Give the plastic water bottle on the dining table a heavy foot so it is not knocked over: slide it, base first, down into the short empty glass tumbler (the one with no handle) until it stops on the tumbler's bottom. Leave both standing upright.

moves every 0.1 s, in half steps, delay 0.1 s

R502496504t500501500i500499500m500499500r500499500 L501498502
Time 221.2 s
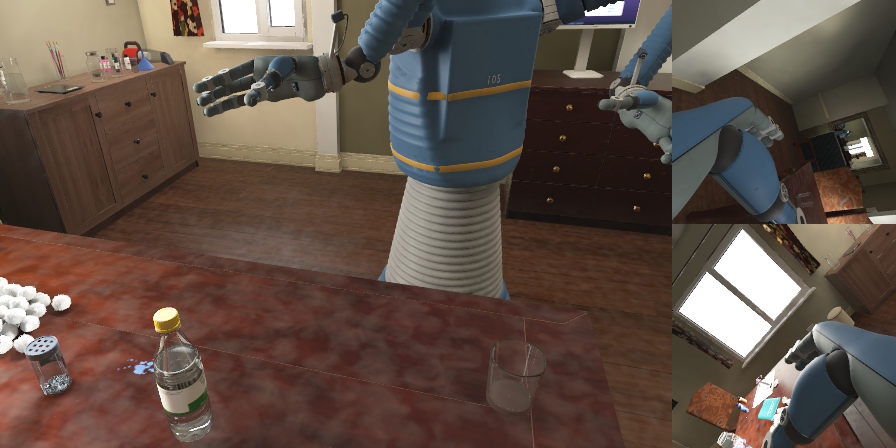C528 R441555504434520428427506568154t526483696i537667699m507668700r478668694e568457535 L681582532426496433437471572153t526517696i537333699m507332700r478331694e759494633

R501496493502498499500t500509502i500491501m500491500r500491500
R500498476504496500500t500511502i500487501m500488500r500488500
R498500448508490498500t500516501i500486501m500488500r500488500
R497504422514486498500t500512500i500488500m500488500r500488500
R498504400520480495500t500509499i500489500m500488500r500488500 L500496504
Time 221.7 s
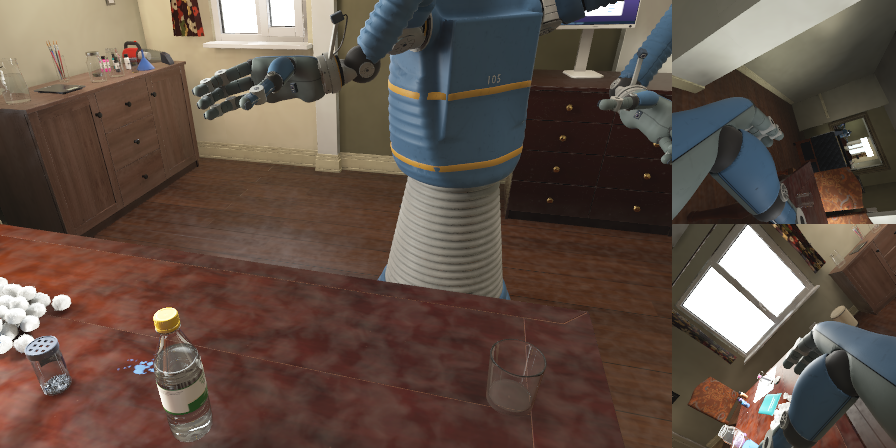C528 R441555497437523426425504566130t527498699i537652700m507655700r478655694e568457535 L681583532426496433437471572153t526517696i537333699m507332700r478331694e759494633

R499506388524476495500t500511500i500489500m500488500r500488500
R500504384526472495500t500512500i500488500m500488500r500488500
R499504382529470496500t500512500i500489500m500488500r500488500e489500496
R499502382531468495500t500510500i500489500m500488500r500488500e487500495
R500502384531468495500t500510500i500488500m500488500r500488500
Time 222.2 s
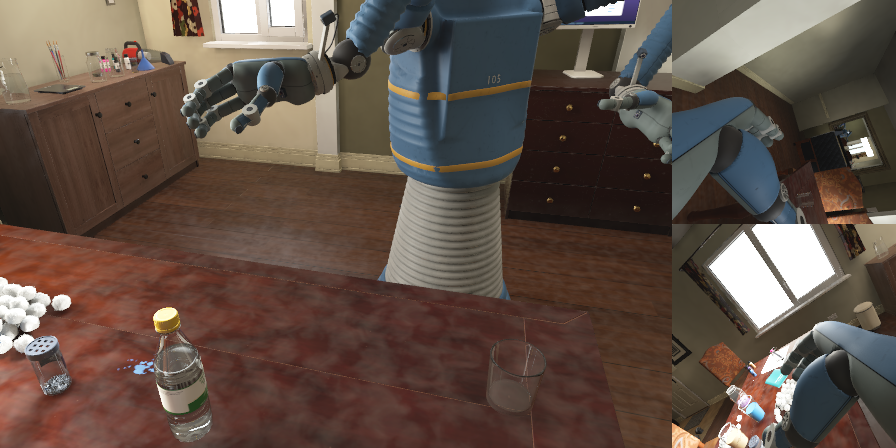C528 R441559470453540421413495549094t527515698i537633700m507636700r478636694e565456535 L681582532426497433437471572153t526517696i537333699m507332700r478331694e759494634

R499502388531468495500t500510500i500495500m500489500r500490500
R498502391531470495500t500508500i500495500m500495500r500495500
R498502391531470495500t500502500m500497500r500497500
R498502391529470496500t500502500
R498504391529468496500t500502500i500498500m500498500 L501498502
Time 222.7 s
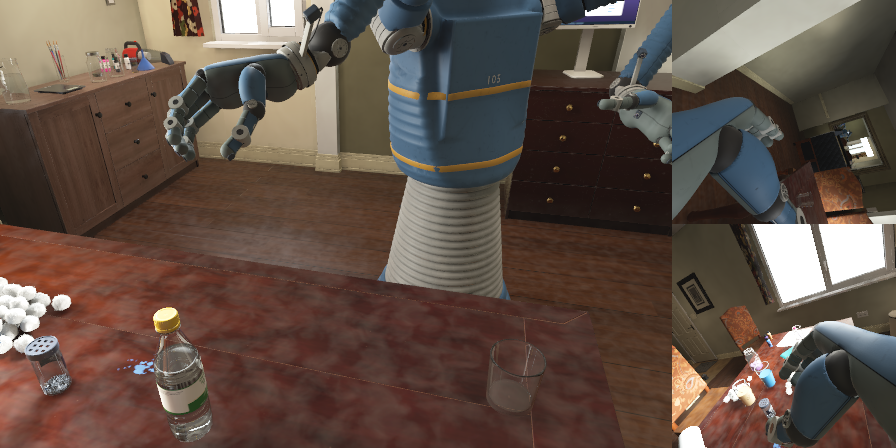C528 R442562444474561425404490525073t527525698i537624700m507624700r478624694e558455533 L681582532426496433437471572153t526517696i537333699m507332700r478331694e759494634

R498508389529468496500t500502500i500499500m500499500
R498510384530468497500t500503500i500497500m500499500
R499514382528470498500t499500500i500500499
R502518378528470498500t500499500i500501500
R502522378525470497500t500499500
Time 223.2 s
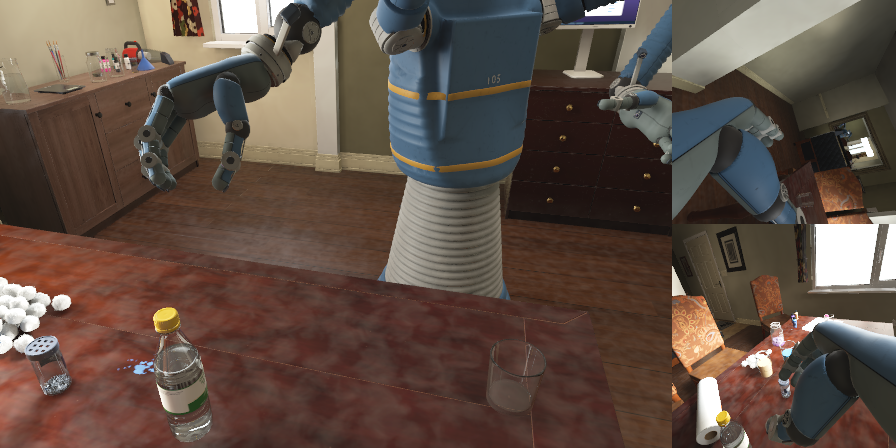C528 R443567418494579438400492499069t526528698i537622699m507622700r478624694e548460527 L681582532426497433437471572153t526517696i537333699m507332700r478331694e759494634

R502528378523472498500m500501500
R500534379521474497500
R503538386515480500500
R504538399507488501500
R505534421499494503500
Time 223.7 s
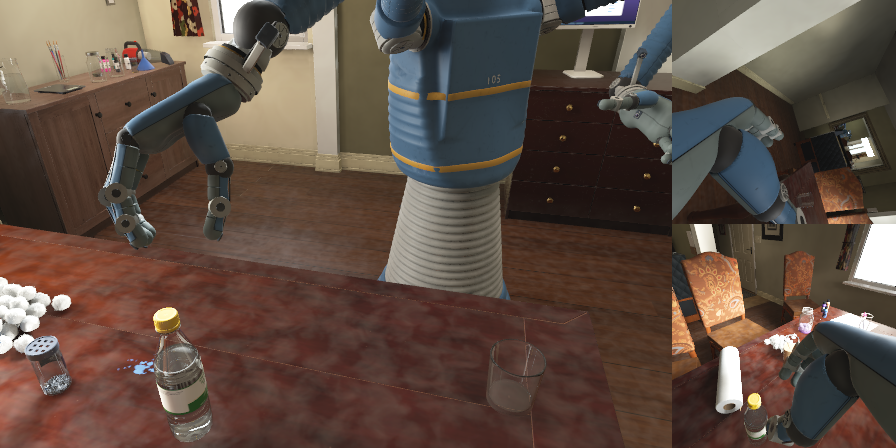C528 R444576391508590457402498478071t526527698i537623700m507623700r478624694e535479514 L681582532426497433437471572153t526517696i537333699m507332700r478331694e759494634

R506526445
R504514470
hold
R502496499
hold
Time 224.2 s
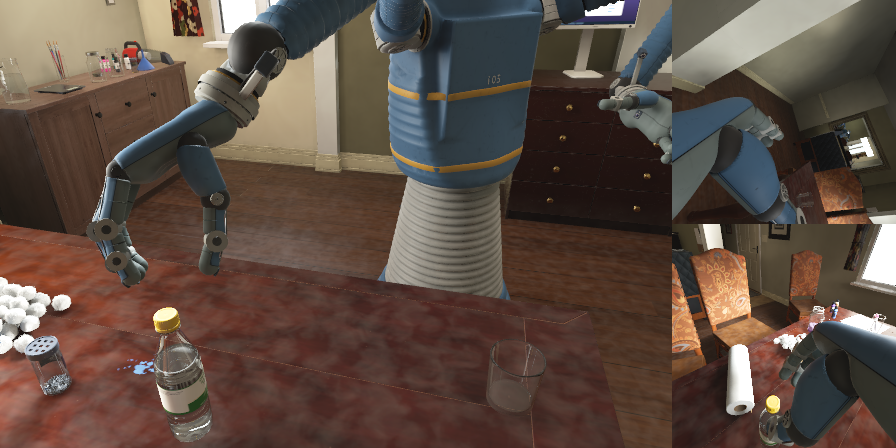C528 R445581381508590456403497476071t526527698i537623700m507623700r478624694e532493508 L681582532425496433437471572153t526517696i537333699m507332700r478331694e759494634

hold
hold
hold
hold
R501492506
R501490506
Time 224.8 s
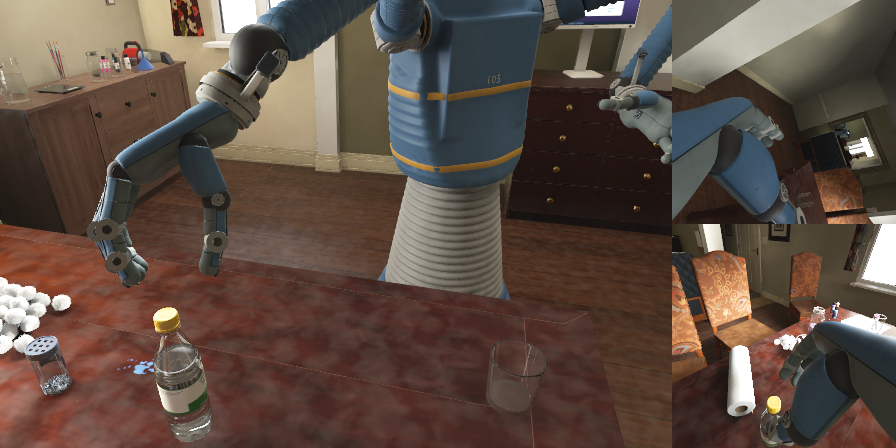C528 R445581380508589455403497476071t526527698i537623700m507623700r478624694e532492508 L681582532426496433437471572153t526517696i537333699m507332700r478331694e759494634

R501490506
hold
hold
R500498504t500501500i500499500m500499500r500499500
R496508500t500505500i500495500m500495500r500495500
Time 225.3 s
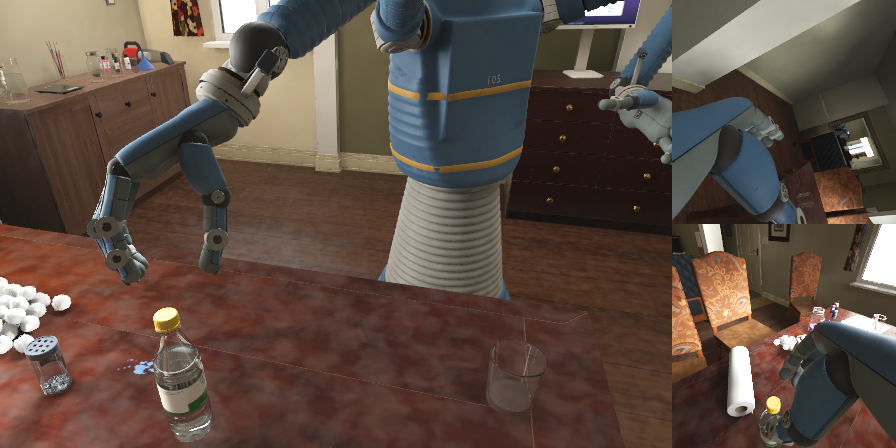C528 R445580381508589455403496476071t526527698i537623700m507623700r478624694e532492508 L681582532425496433437471572153t526517696i537333699m507332700r478331694e759494634

R489520496
R486534489t500505500i500494500m500495500r500495500
R486544484t500504500i500494500m500495500r500495500
R492548482t500504500i500494500m500495500r500495500
R500548480t500504500i500494500m500495500r500495500
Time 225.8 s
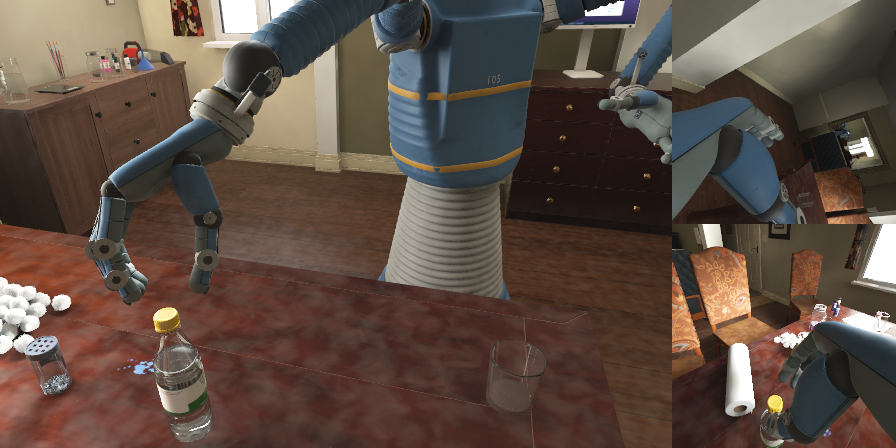C528 R442588378508589456403497476057t527533698i537615700m507616700r478616694e529498506 L681582532426497433437471572153t526517696i537333699m507332700r478331694e759494634

R503538483t500504500i500494500m500495500r500495500
R506528489t500504500i500494500m500495500r500495500
R505514496t500505500i500494500m500495500r500495500
Rt500505500i500494500m500495500r500495500
Rt500505500i500494500m500495500r500495500
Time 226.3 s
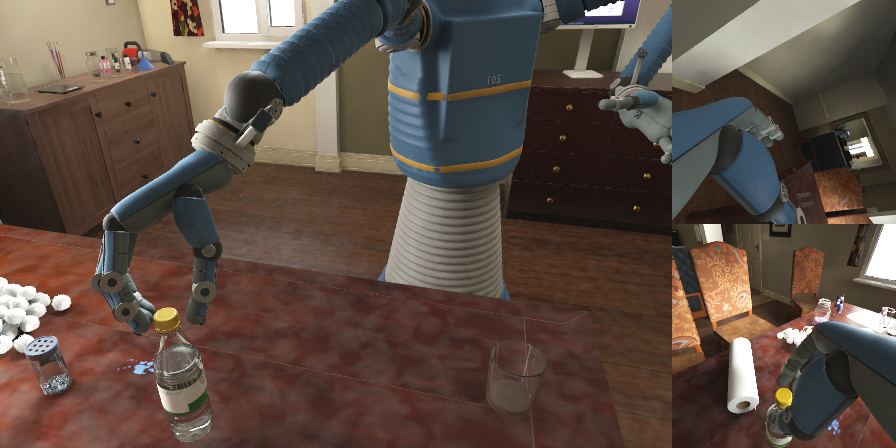C528 R443596374508589456403497477042t527539698i537606700m507608700r478609694e527507503 L681582532426496433437471572153t526517696i537333699m507332700r478331694e759494634

Rt500505500i500494500m500495500r500495500
R502494504t499505500i500494500m500495500r500495500
Rt499505500i500499500m500495500r500495500
Rt500505500m500495500r500495500
Rt500501500m500495500r500495500
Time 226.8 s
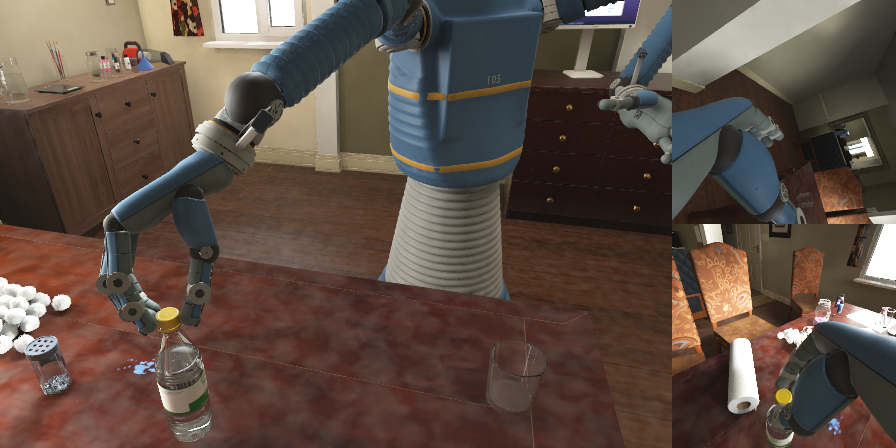C528 R443596374508589455403496477028t526546698i537600700m507600700r478601694e527508503 L681582532426496433437471572153t526517696i537333699m507332700r478331694e759494634

Rm500495500r500495500
Rm500495500r500495500
Rt500506499i500496499m500499500r500496500
Rt501514497i500492498m500499499
hold
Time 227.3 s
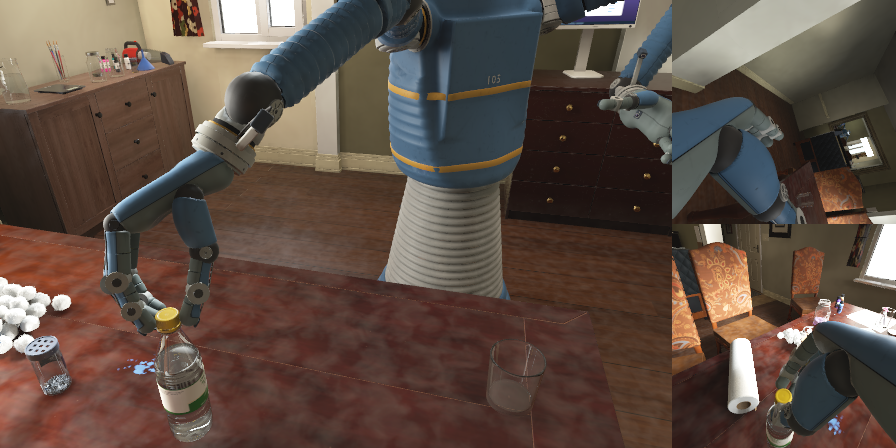C528 R443596374508589455403496477024t526548698i537600700m507596700r478593694e527508503 L681582532426496433437471572153t526517696i537333699m507332700r478331694e759494634

Rt501514496i500492498m500497498
Rt501515496i500490497m500495498
Rt501516496
Ri499489497m500495498
hold
R502492504
hold
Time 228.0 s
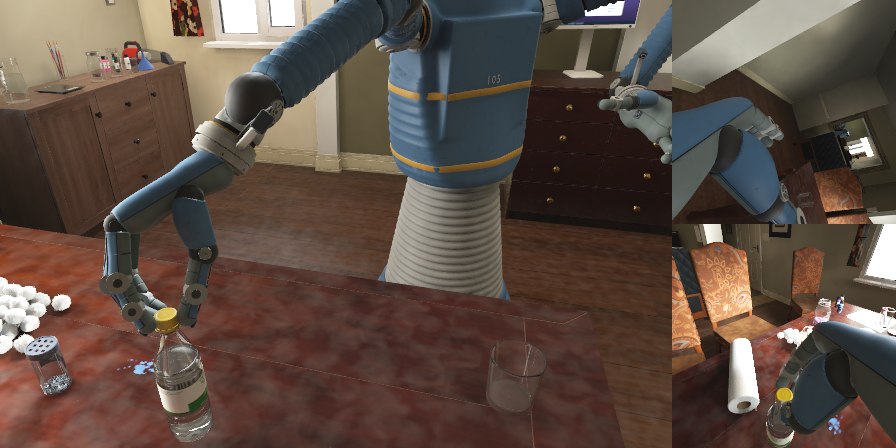C528 R443596374508589455403497477021t526551698i537599700m507596700r478593694e527508503 L681582532426496433437471572153t526517696i537333699m507332700r478331694e759494634

R501492506
hold
hold
R502492504
R502484504
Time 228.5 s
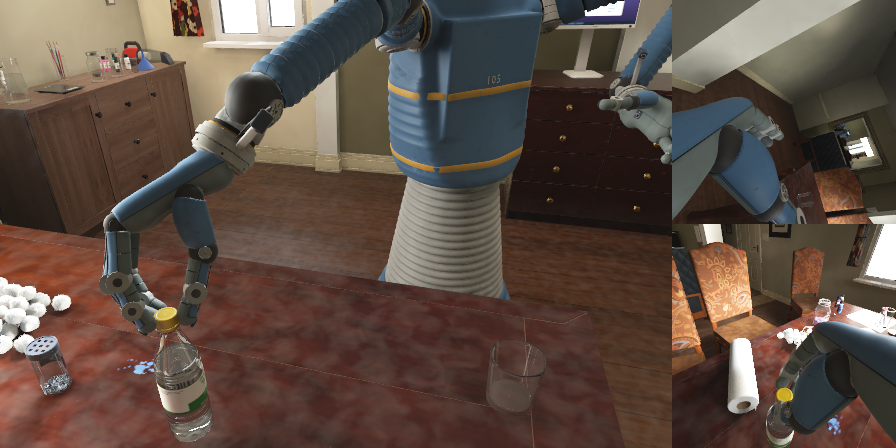C528 R443596374508589455403497477022t526551698i537599700m507597700r478593694e527507503 L681582532425496433437471572153t526517696i537333699m507332700r478331694e759494634

R502468504t502517495
R504444505t503519494i500487496m501494497
R510420507t503522493i500486495m501493497
R521400508t503522493
R535388508i499486495
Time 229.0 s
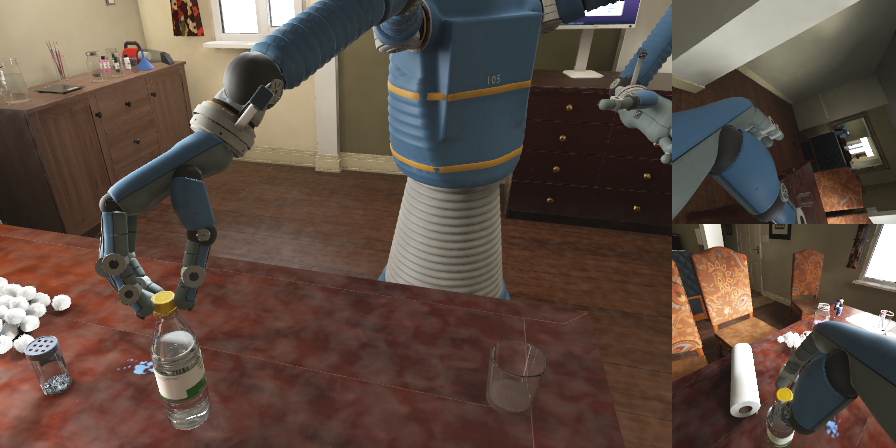C528 R444587374508589455403497477021t526551698i537599700m507597699r478593694e528503504 L681582532425496433437471572153t526517696i537333699m507332700r478331694e759494634

R554390508502498499500
R574400508503496501500
R595420510503494501500
R609442512501494502500
R618462512502492499500
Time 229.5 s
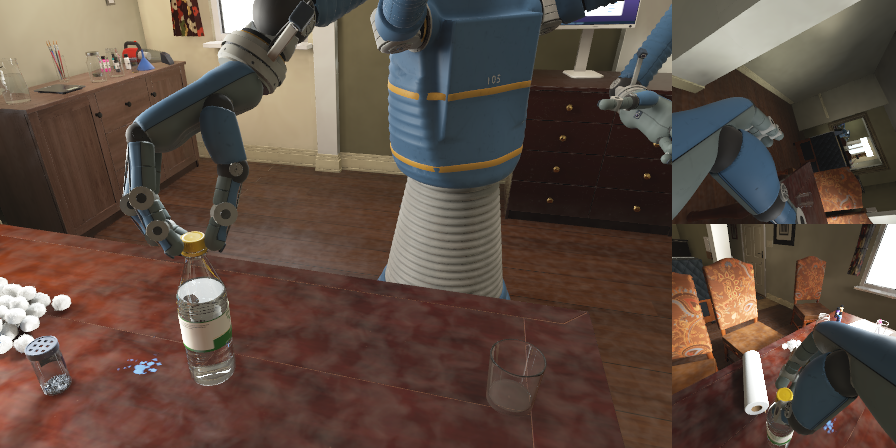C528 R459567375509589455403496474021t526551697i537599699m507597699r478593694e538488509 L681582532425496433437471572153t526517696i537333699m507332700r478331694e759494634

R622480512502492499500
R622490512504492498500
R625498513504492500500
R624498511504490500500
R627498512504490500500
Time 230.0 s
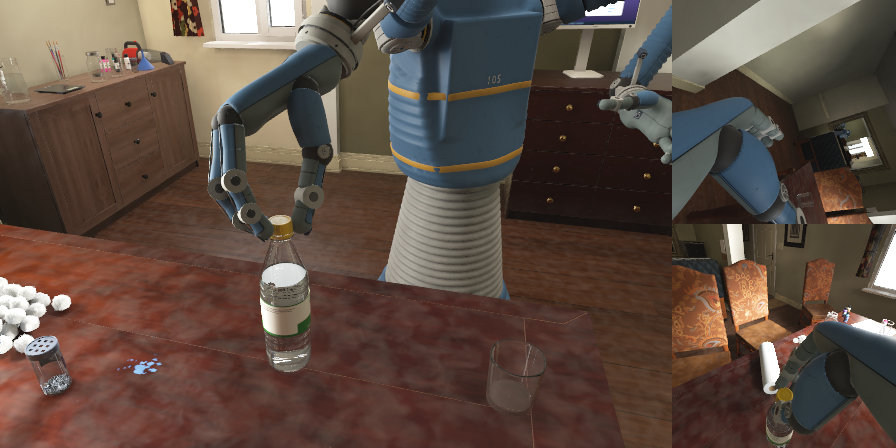C528 R486564378510589456405496469021t526551697i537599699m507597699r478593694e557480515 L681582532425496433437471572153t526517696i537333699m507332700r478331694e759494634

R625498513504490498500
R625500513504490498500
R624502511502490499500
R624500511502490499500
R624500511504490498500
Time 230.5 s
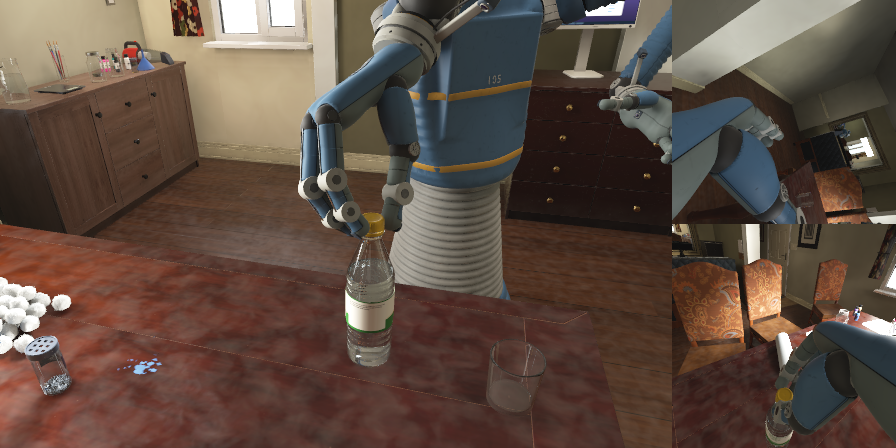C528 R513565380513590458407496462021t526551697i537599699m507597699r478593694e575478521 L681582532426496433437471572153t526517696i537333699m507332700r478331694e759494634

R627500512504490498500
R625500513504490498500
R625500513503492501500e569534517
R622498512503492501500e567536516
R621498510502492499500e560536516
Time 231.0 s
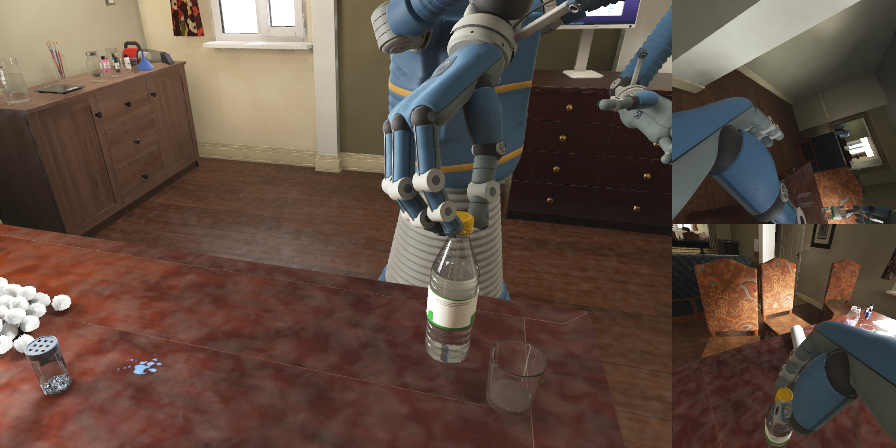C528 R541566383516590460410496456021t526551697i537599699m507597699r478593694e590479528 L681582532425496433437471572153t526517696i537333699m507332700r478331694e759494634

R611498511502492499500t504522494m500492497
R595498511
R572496509
R552494507500496500500
R529494506
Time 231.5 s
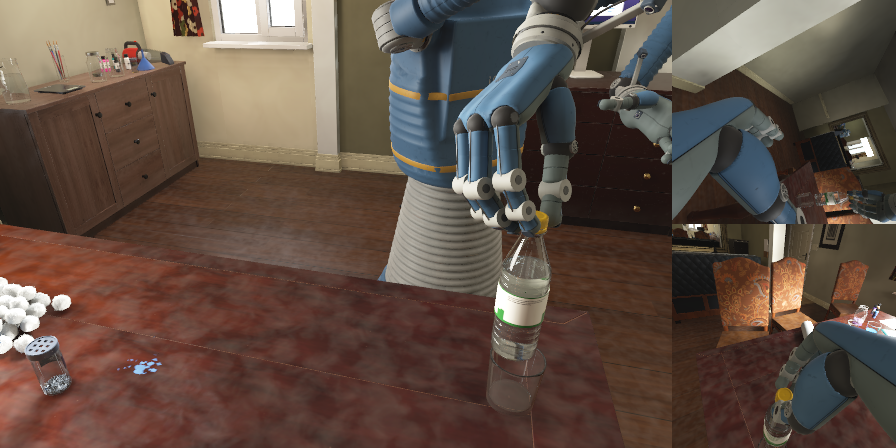C528 R564567385517591461412496453021t527551698i537599699m506596699r478593694e603484534 L682582532426496433437471572153t526517696i537333699m507332700r478331694e759494634

R513496505
hold
R499494503
hold
hold
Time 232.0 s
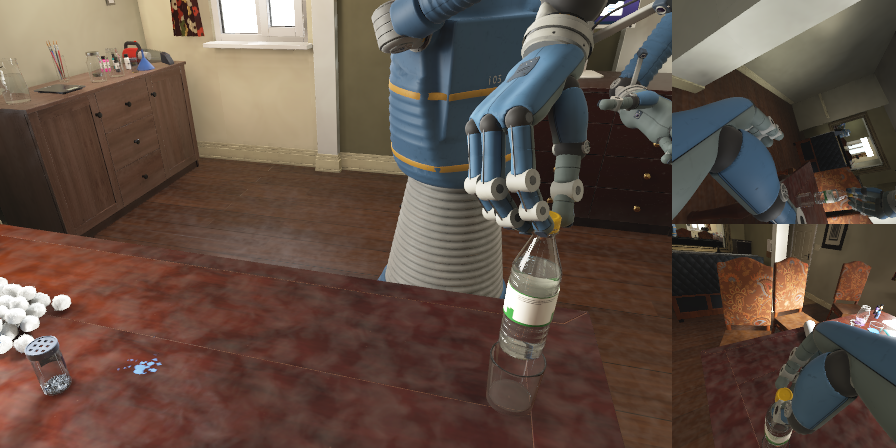C528 R567567385517591461412496452021t527551698i537599699m506596699r478593694e605484535 L681582532426496433437471572153t526517696i537333699m507332700r478331694e759494634

R500494504499500498500
hold
R506502504
R511512506500500500500
R511528506
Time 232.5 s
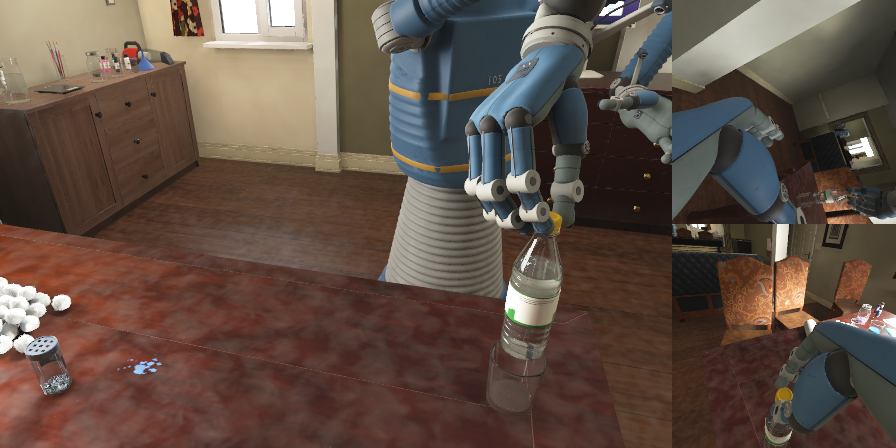C528 R567568385518590461412497452021t527551698i537599699m506596699r478593694e604484535 L681582532425496433437471572153t526517696i537333699m507332700r478331694e759494634

R507542506
R501550502
R496552502501500497500
R495556502
R494554501500500496500
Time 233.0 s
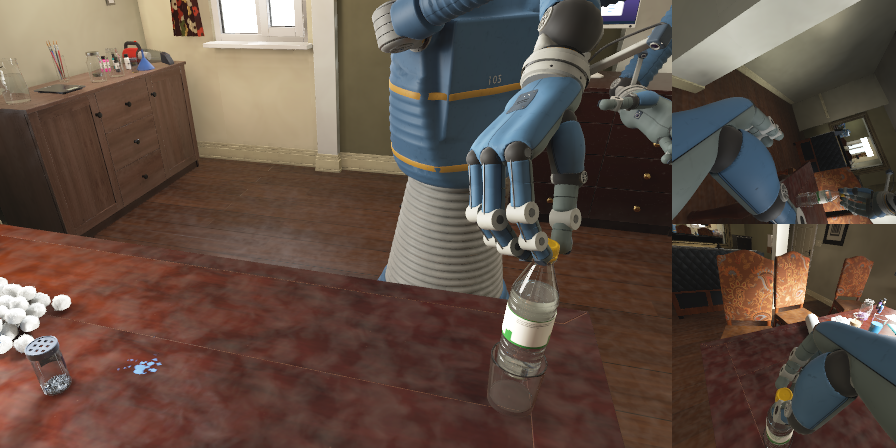C528 R568579385518591462412498452021t527551698i537599699m506596699r478593694e606489533 L682582532425496433437471572153t526517696i537333699m507332700r478331694e759494634

R494548501500500496500
R494542501
R495534502501500497500
R497524503
R499514503
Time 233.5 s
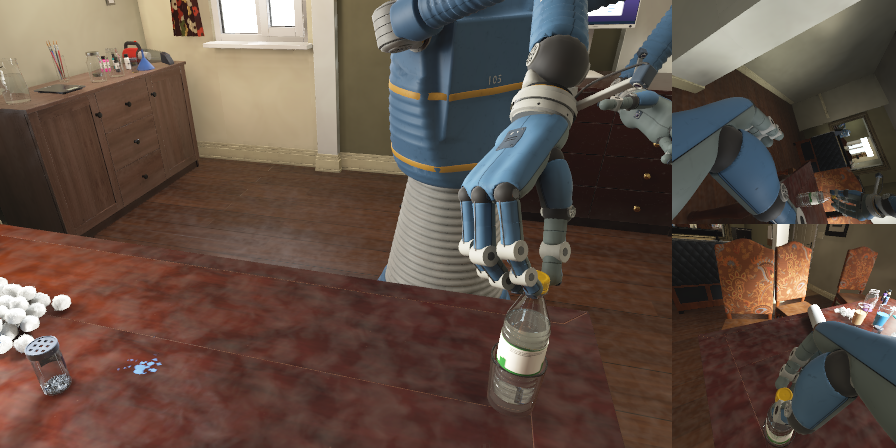C528 R567591385521591463412500452021t527551698i537599699m506596699r478593694e604493530 L681582532426496433437471572153t526517696i537333699m507332700r478331694e759494634

R500510504
hold
hold
hold
Rt502522493m501493497
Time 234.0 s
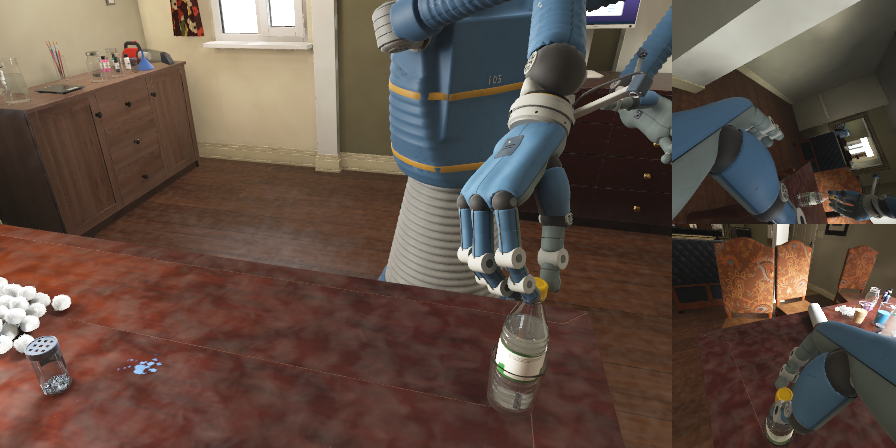C528 R567593385521590463412500452020t527551698i537599699m506596699r478593694e604494529 L681582532425496433437471572153t526517696i537333699m507332700r478331694e759494634

hold
R499500503t501517495i499489497m501494498
R499498503t500506498i500496499m500498499
Rt500499500i500501500m500501500r500501500
R499496503t500498500i500502500m500502500r500503500
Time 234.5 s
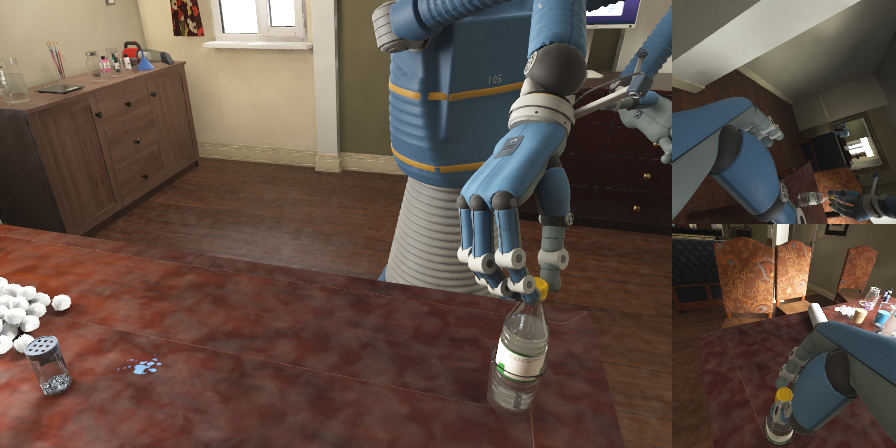C528 R567593385521590463412500452022t527550698i537599699m507596699r478593694e604494529 L682582532425496433437471572153t526517696i537333699m507332700r478331694e759494634

Rt500497500i500503500m500504500r500504500
R499494503t500496500i500504500m500504500r500505500
R499490503t500489500i500513500m500515500r500517500
R500478504t500482500i500520500m500521500r500524500
R497464508t500477500i500523500r500519500
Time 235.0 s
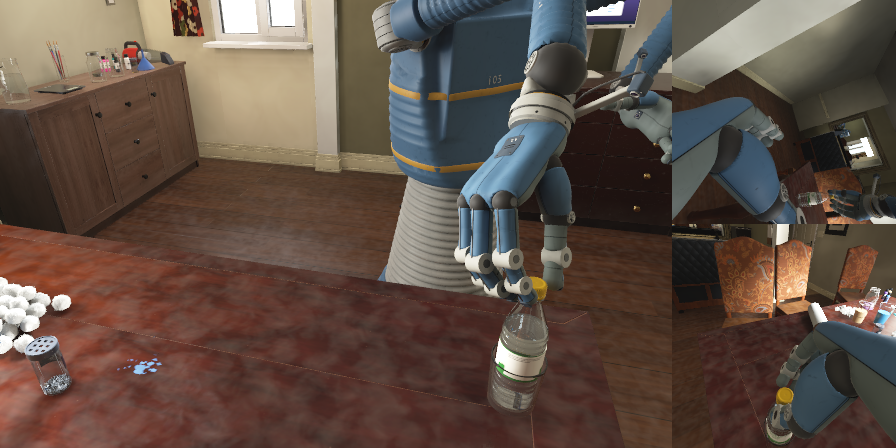C528 R567593385521590463412500452041t526542698i537609700m507607699r478605694e604494529 L682582532426496433437471572153t526517696i537333699m507332700r478331694e759494634

R494442511t500479500i500520500m500518500r500521500
R490424516t500486500i500511500m500514500r500516500
R478416530i500505500
R464422547
R449440563
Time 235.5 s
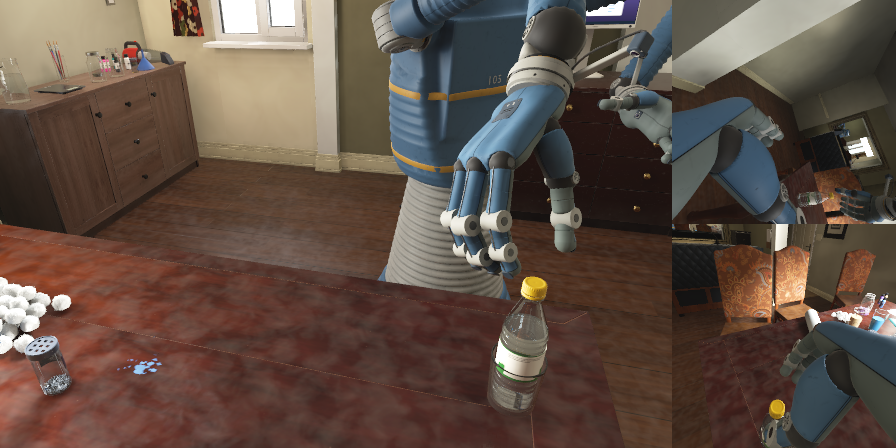C528 R565579388521590462412500452089t526517698i537632700m507632699r478633694e603486533 L681582532425496433437471572153t526517696i537333699m507332700r478331694e759494634

R441458573
R440474571
R448480564
R460486547
R474490534
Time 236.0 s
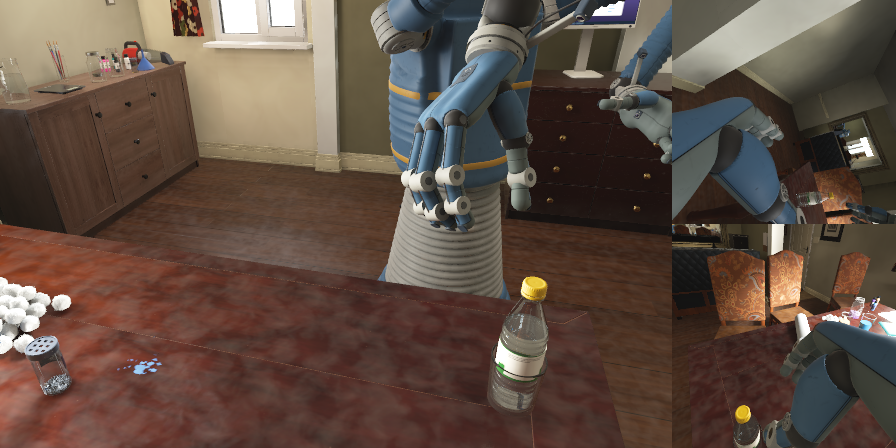C528 R552571402521590462413500452090t526517698i537632700m507632699r478634694e598469541 L681582532425496433437471572153t526517696i537333699m507332700r478331694e759494634

R484494518
hold
hold
hold
hold
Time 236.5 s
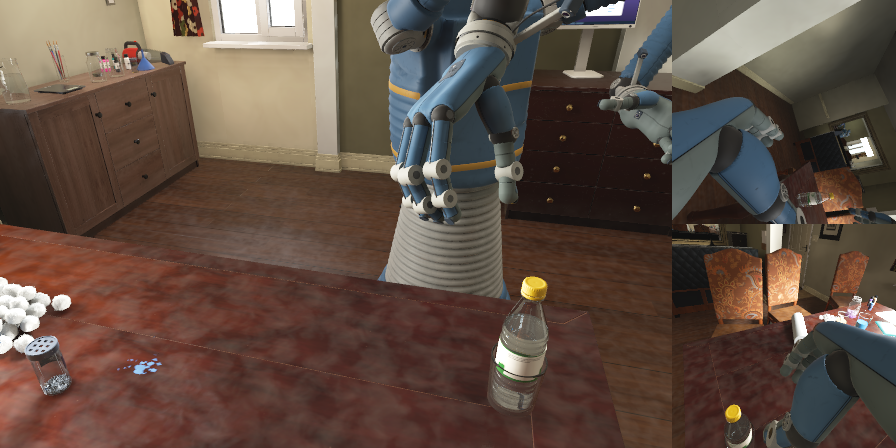C528 R550571405521590463412500452090t526517698i537632700m507632699r478634694e596466543 L682582532425496433437471572153t526517696i537333699m507332700r478331694e759494634

hold
R499496503
R498498501
hold
hold
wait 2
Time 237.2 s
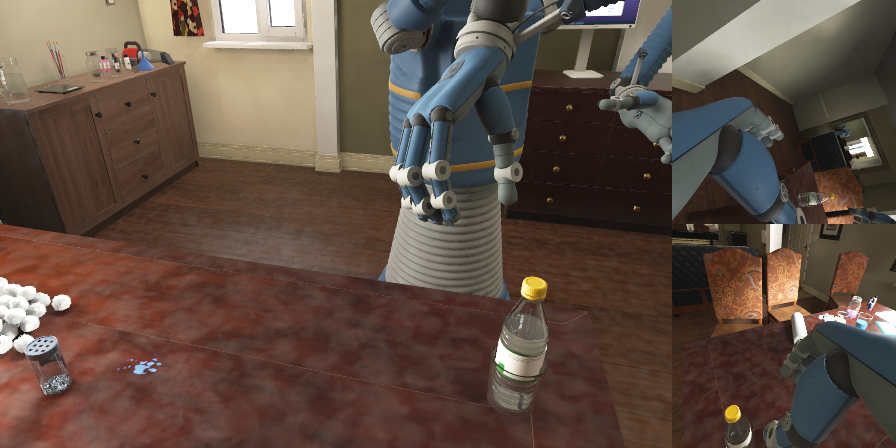C528 R549571405521591463412500452090t526517698i537632700m507632699r478634694e596466543 L681582532425496433437471572153t526517696i537333699m507332700r478331694e759494634

hold
hold
hold
hold
hold
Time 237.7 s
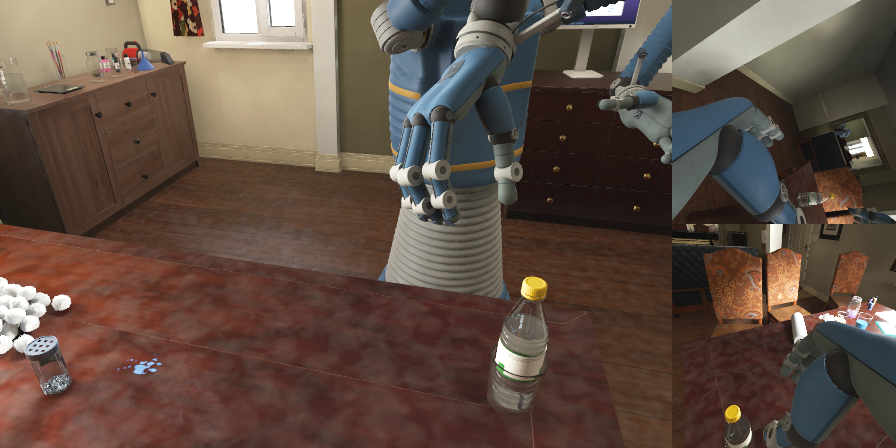C528 R549571405521590463412500452090t526517698i537632700m507632699r478634694e596466543 L681582532426496433437471572153t526517696i537333699m507332700r478331694e759494634

hold
hold
hold
hold
hold
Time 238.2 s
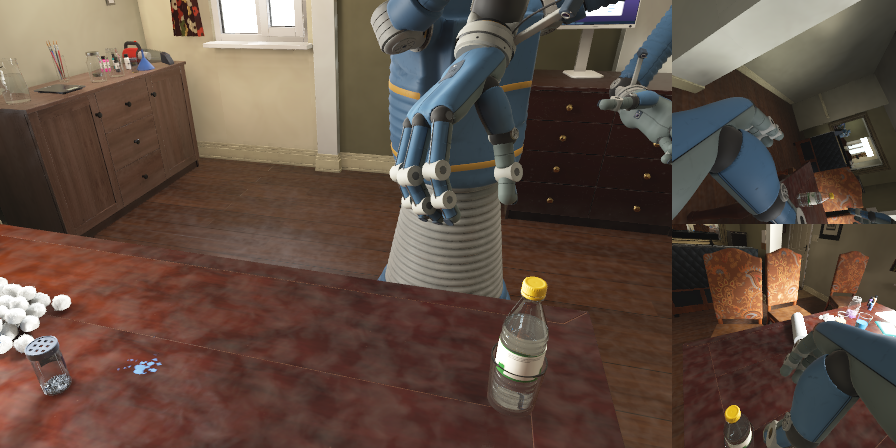C528 R549571405521590463412500452090t526517698i537632700m507632699r478634694e596466543 L681582532426496433437471572153t526517696i537333699m507332700r478331694e759494634

hold
hold
hold
hold
hold
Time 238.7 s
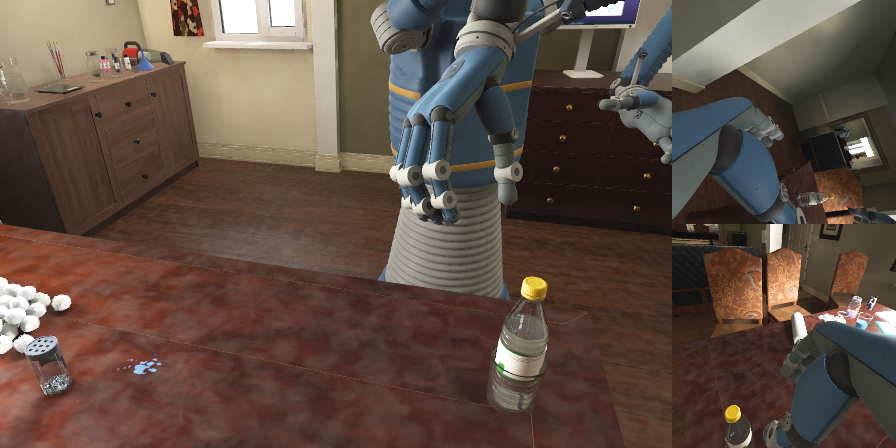C528 R549571405521590463412500452090t526517698i537632700m507632699r478634694e596466543 L681582532426496433437471572153t526517696i537333699m507332700r478331694e759494634

done
